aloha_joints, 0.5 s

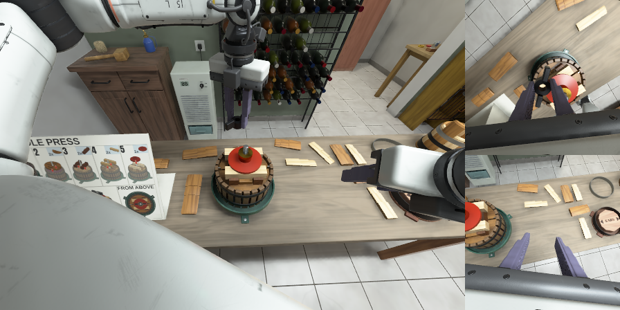R joints 86 44 -68 139 -109 101 80, 412 -135 291, 52 8 -85, 14 -99 0, 56. L joints 113 36 -106 91 -72 88 51, 497 184 272, 1 0 -100, -2 -100 0, 33. Torso joints 391. Base. Camera 140 33 576, 58 27 -76, 43 -91 0
[1.973, 0.630, -1.846, 1.580, -1.256, 1.532, 0.883, 0.26, 1.506, 0.774, -1.180, 2.419, -1.909, 1.763, 1.394, 0.44, 0.391, 0.000, 0.000, 0.000]

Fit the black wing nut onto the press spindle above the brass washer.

[1.982, 0.593, -1.791, 1.774, -1.241, 1.517, 0.870, 0.18, 1.506, 0.773, -1.180, 2.419, -1.909, 1.764, 1.394, 0.44, 0.392, 0.000, 0.000, 0.000]
